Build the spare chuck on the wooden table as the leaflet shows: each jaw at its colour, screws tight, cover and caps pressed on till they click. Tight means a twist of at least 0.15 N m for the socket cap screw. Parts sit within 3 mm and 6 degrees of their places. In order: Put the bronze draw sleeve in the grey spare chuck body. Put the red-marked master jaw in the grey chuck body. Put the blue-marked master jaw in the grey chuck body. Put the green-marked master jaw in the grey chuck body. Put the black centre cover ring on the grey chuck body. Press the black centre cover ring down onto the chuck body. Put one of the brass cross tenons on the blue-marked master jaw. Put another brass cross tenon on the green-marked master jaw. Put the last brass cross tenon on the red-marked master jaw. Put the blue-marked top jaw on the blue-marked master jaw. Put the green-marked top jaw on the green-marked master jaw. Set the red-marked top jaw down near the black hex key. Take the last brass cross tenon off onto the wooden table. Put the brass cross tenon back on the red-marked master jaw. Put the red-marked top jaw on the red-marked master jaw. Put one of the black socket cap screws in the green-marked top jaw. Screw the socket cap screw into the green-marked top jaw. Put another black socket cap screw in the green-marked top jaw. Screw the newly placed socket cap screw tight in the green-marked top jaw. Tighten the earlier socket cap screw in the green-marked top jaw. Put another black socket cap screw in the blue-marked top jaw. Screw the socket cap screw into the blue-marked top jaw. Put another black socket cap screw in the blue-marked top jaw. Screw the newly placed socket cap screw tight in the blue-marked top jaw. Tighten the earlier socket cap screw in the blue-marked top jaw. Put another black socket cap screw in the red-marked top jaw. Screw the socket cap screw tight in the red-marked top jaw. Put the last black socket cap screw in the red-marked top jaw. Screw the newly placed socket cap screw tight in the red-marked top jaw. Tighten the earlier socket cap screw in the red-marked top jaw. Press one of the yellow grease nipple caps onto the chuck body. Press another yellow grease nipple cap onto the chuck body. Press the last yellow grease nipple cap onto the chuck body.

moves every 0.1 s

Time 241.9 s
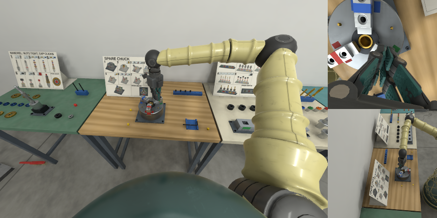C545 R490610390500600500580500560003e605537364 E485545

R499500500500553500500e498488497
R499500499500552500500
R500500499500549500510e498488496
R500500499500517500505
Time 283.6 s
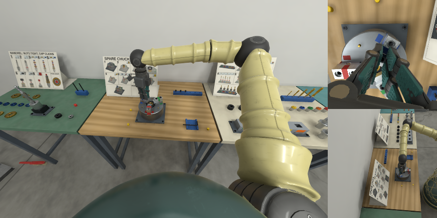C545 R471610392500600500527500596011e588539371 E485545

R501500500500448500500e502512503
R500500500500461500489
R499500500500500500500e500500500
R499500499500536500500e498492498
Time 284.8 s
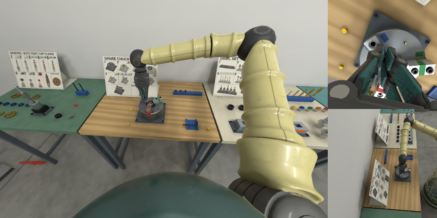C545 R471610392500600500600500508006e586531369 E485545

R500500499500552500500e497487496
R499500499500552500500
R499500499500538500500e497490496
R500500499500517500500
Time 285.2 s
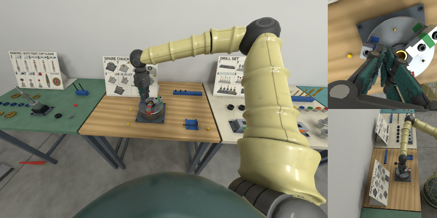C545 R471610392501600500579500439006e584525367 E485545

hold
hold
R500499499500478500510
R500499499500456500504e505513505
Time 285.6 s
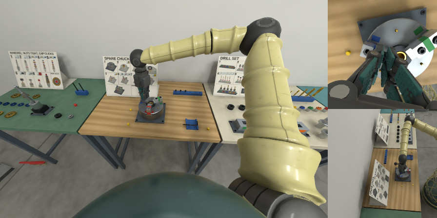C545 R471610391500600500590500456013e585525367 E485545

R500499500500447500500
R500501501499447500500e504517506
R499500500500447500500e504517505
R499500500500448500500e503514504
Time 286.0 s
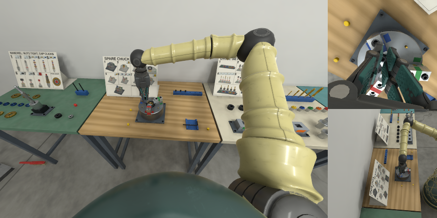C545 R471610391500600500594500534010e587533369 E485545

R500499500500448499500e502513504
R500500500500448499500
R500500500500448500500e502514504
R500500499500448500500
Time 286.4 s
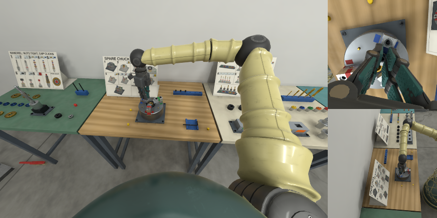C545 R471610392500600500542500591010e588538371 E485545

R500501499500448500500e502512503
R499500500500448500500e502512503
R499500500500468500490
R500500500500509500500e499499500
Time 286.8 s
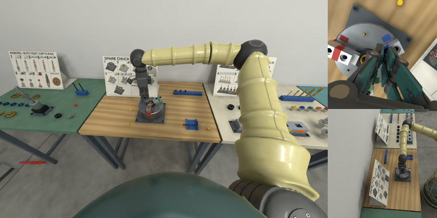C545 R471610392500600500488500599007e589542372 E485545

R500499499500540500500
R500500499500551500500e498489497
R500500499500552500500e498489497
R500500500500552500500e498489497
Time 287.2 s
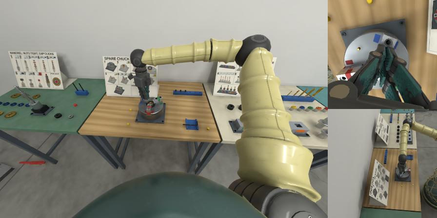C545 R471610392500600500560500580003e588538371 E485545

R499500499500552500500e497488497
R499500499500552500500e497488497
R500500500500552500500e497487496
R500500500500552500500e497487496
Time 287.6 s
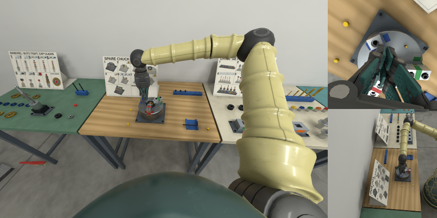C545 R471610392500600500599500514003e587533369 E485545

R500500499500552500500e497485495
R500500499500552500500e496485495
R499500499500549500510e496486495
R499500499500517500505
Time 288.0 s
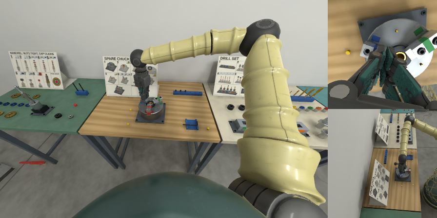C545 R471610392500600500584500446003e585526367 E485545

R499500499500476500500e502508503
R500500500500453500500e505515505
R500500500500447500500e505516505
R500500500500446500500e504516505
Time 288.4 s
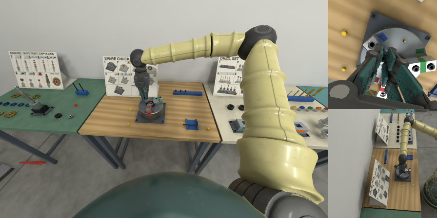C545 R471610392500600500599500511011e586530369 E485545

R499500500500446500500e503516505
R499500500500448500500e503514504
R500500500500448500500e502513504
R500499500500448499500e502512504
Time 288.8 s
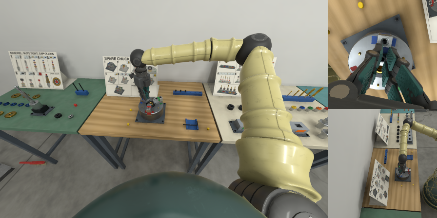C545 R471610392500600500562500578011e588537371 E485545

R500500500500448500500
R500500499500448500500e502512503
R500500499500448500500e501513503
R499500500500461500489
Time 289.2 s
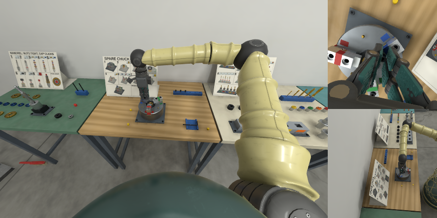C545 R471610392500600500490500600011e589542372 E485545

R499500500500500500500e499499500
R499499499500536500500e498494499
R500499499500550500500
R500499499500552500500e498488497
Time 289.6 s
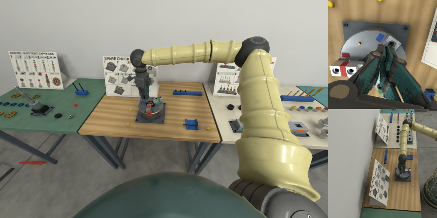C545 R471610392500600500539500592003e588540371 E485545

R500499499500552500500e498490497
R500499499500552500500e497489497
R500499499500553500500
R500499499500552500500e497487496
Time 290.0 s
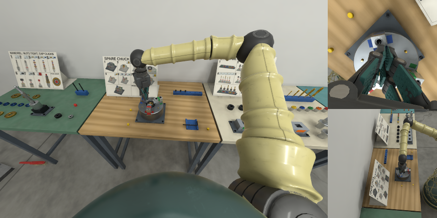C545 R471610392500600500593500537003e587534370 E485545

R500499500500552500500
R499499500500552500500e497487496
R499499499500552500500e496489497
R499499499500551500510
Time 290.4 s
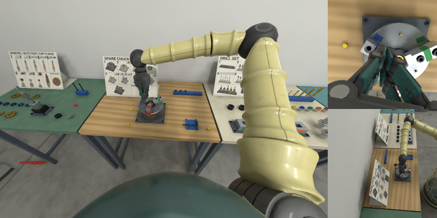C545 R471610392500600500591500460003e586529368 E485545

R500499500500524500505
R500500500500482500500e502507502
R500501500500456500500e505516505
R501501500500449500500e505515505
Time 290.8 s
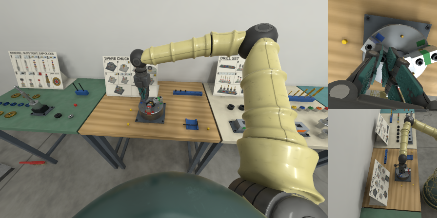C545 R471610391500600500599500488011e586529368 E485545

R499499500500448500500e504514505
R499499499500448500500e503515505
R500501500500448499500e503514504
R500501500500448500500
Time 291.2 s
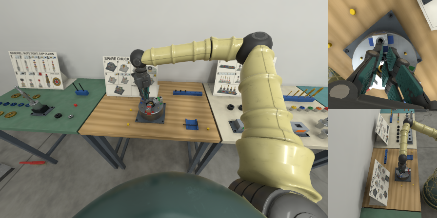C545 R471610392500600500579500562011e587535370 E485545

R499500500500448500500e502511503
R499499499500448500500e502514504
R500500500500448500500e502514504
R500500500500448500500e501511503
